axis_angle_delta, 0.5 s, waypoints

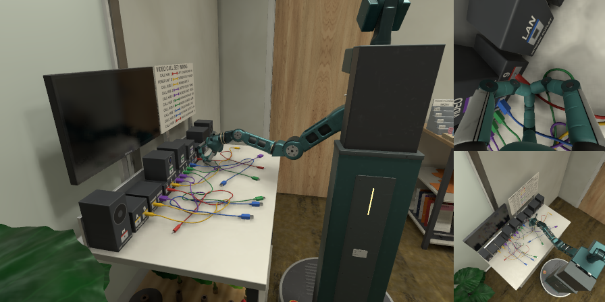R 187 696 30, 2 60 -80, -2 -80 -60, 0, tips 0 -6 134, 9 5 138, -8 5 138. Base. Camera -982 287 535, 91 22 -35, 23 -97 -1

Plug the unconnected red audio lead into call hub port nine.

position: 0.0 1.4 0.1; rotation: 0.97 -0.19 -0.17 0.2; gripper: 0.7; thumb: 0.0 1.1 -0.9; index: -2.1 -1.2 -2.0; middle: 2.2 -1.3 -2.1
base: 0.0 0.0 0.0
